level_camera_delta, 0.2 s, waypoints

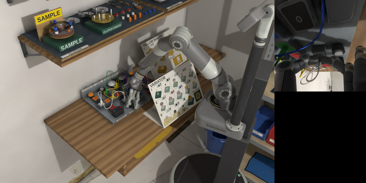R -88 1200 1424, -50 84 -22, 43 2 -90, 4, tips 0 -16 158, 30 108 171, 0 11 160, -30 94 176. Base. Camera 2116, -1 63 78, 100 1 0

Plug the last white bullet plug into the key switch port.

R501512500500500498496t500519487i500501499m500470478r500501500 B500500500
